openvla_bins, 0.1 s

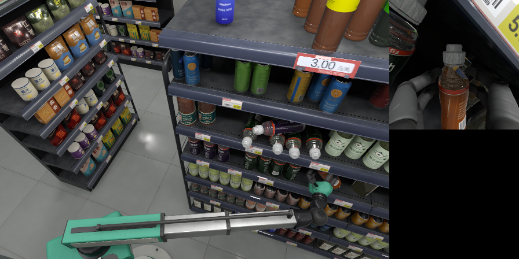R 609 185 1133, 38 -73 57, 65 -23 -73, 43, tips 19 -30 146, 18 29 146, -18 34 146, -18 -36 146. Camera 2120, -6 -63 -78

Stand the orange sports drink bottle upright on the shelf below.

128 126 127 134 121 133 57 128 128 128 128 128 128 128 128 128 128 128 128
